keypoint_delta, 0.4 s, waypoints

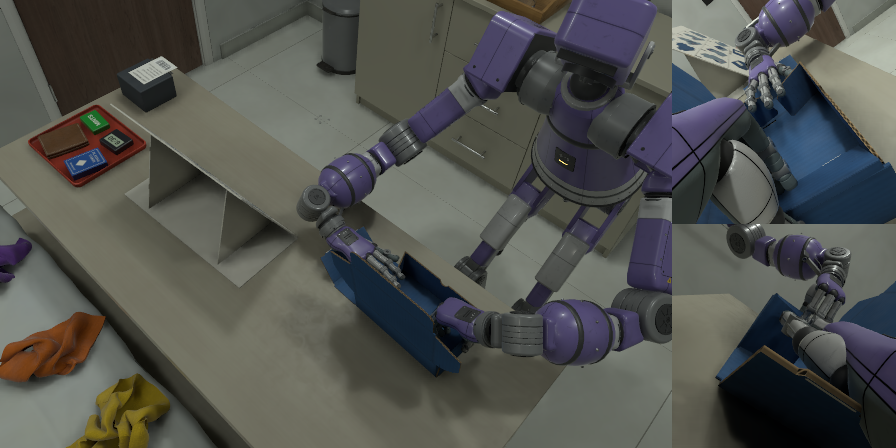R 115 1133 772, 36 84 -40, 56 -54 -63, 30, tips 56 104 74, 29 144 96, 4 154 101, -23 148 91. L 256 1066 601, -11 99 10, 71 15 -69, 36, tips 16 1 125, 18 -48 124, 5 -52 125, -13 -50 122. Base. Camera 1121, 2 77 64, 100 -3 0

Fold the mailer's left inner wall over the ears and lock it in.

R501507499507493495489512515i500489510m500500500r505496508 L502506496496497506519505483t502469499i502512494m500509496r502507497 B500500500
